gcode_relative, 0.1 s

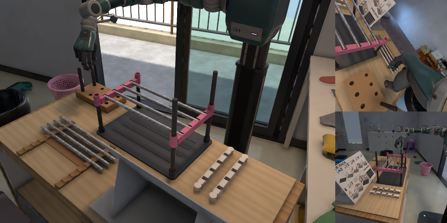R 532 -452 1004, 0 0 -100, 86 50 0, 37, tips 15 21 124, 24 73 125, 6 73 125, -10 40 66, -22 39 60. Base. Camera 1190 453 1536, -65 -50 -58, -62 79 2

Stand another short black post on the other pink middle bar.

G91 G1 X-3.0 Y-22.4 Z-4.8
